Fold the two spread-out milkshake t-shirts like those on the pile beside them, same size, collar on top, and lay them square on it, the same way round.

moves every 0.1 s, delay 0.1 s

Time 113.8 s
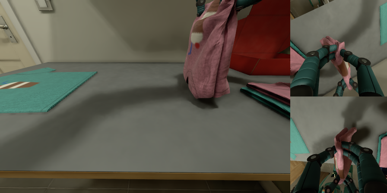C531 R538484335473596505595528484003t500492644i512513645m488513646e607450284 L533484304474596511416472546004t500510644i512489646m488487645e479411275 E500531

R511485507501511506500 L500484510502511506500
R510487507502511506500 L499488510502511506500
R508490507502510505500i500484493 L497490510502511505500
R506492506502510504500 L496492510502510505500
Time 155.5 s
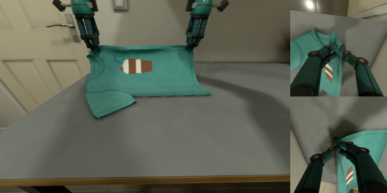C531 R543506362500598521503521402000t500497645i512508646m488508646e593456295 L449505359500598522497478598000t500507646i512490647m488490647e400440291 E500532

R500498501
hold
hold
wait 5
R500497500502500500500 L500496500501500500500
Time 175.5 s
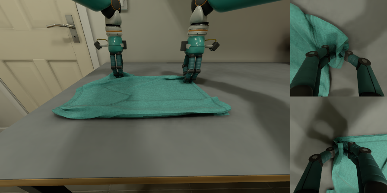C531 R541535346500600497502497400003t500493646i512513647m488513648e593469294 L468535361500600500498500600006t500511646i512487647m488489647e425458303 E500532

Rt500505498i500494498m500494498 Lt500494500i500507500m500506500
Rt500515491i500486494m500485494 Lt500497500i500506500m500506500
Rt500524484i500478490m500477490 Lt500500499i500506499m500507499
R501503501t500526483i500477489m500476489 Lt500496498i500504498m500504498
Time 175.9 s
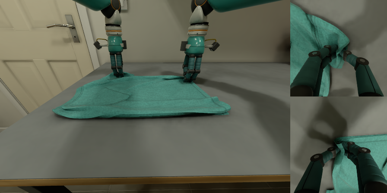C531 R541536346500600497502497400000t500497645i512511647m488511647e593469294 L468535360500600500498500600001t500509647i512491648m488492648e425458303 E500532

R501503502t500524484 L499504501t500486494i500511495m500511495
Lt500476488i500517492m500518491
R500504501 Lt500470482i500522488m500523487
Lt500472483
Lm500522488
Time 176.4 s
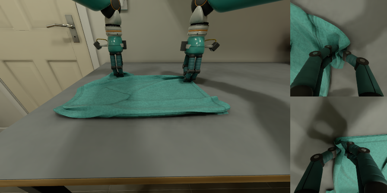C531 R541536346500600497502497400000t500498644i512510646m488511646e593469294 L468535360501600500498500600000t500507645i512493647m488494647e424458303 E500532

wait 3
R500502501 L500501500
R500500501501500499500 L500498499501500500500
R500497500502500499500 L499494497502500500500
R501494499503500500500 L499490496502500501500
R501492499504501500500 L500487494503500501500
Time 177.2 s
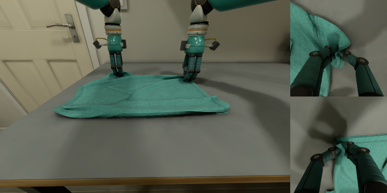C531 R541535346501600499502499400000t500498644i512510646m488511647e593469294 L468534360500600502498498600000t500507645i512493647m488494647e423456302 E500532

R500491498504501500500 L501486493503501500500
R500492498505500500500 L499486491504501500500
R500493497505500500500 L499488489504500500500i500521489
R500495496505500500500 L500488486505500500500
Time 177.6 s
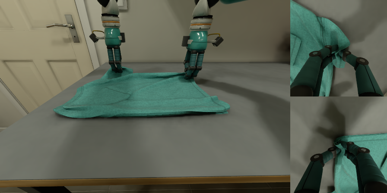C531 R541531345501600505501505400000t500497644i512509646m488510647e597467292 L468528357500600507499493600000t500507645i512493647m488494647e418451300 E500532

R500496495506500500500 L500489484505500500500
R501497494506500500500 L500490483505500500500
R500498493506500500500 L500490481505500500500
R500498492505500500500 L500491480505500500500
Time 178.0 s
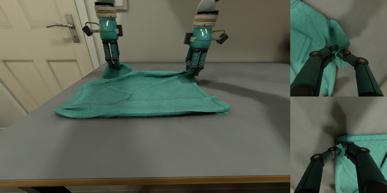C531 R541529343500599514501514401000t500497644i512509646m488510647e600465290 L468523350500599515499485599000t500507645i512493647m488494647e411445297 E500532

R500499491505500500500 L500492480505500500500
R501499492506500500500 L500495479505500500500
R500500492506500500500 L500497479505500500500
R500500492505500500500 L500499480504500500500
